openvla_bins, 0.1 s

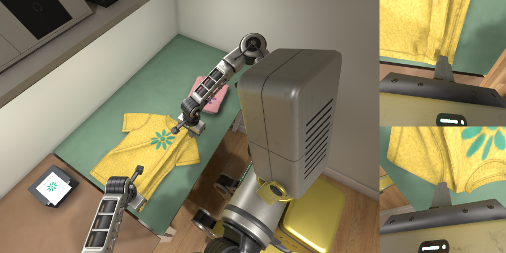R 9 36 883, 2 51 86, -81 -50 31, 0. L -204 283 741, 2 51 86, 81 50 -31, 0. Base. Camera 1595, -2 -51 -86

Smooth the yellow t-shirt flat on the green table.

128 131 129 128 128 128 1 129 131 129 128 128 128 0 128 128 128
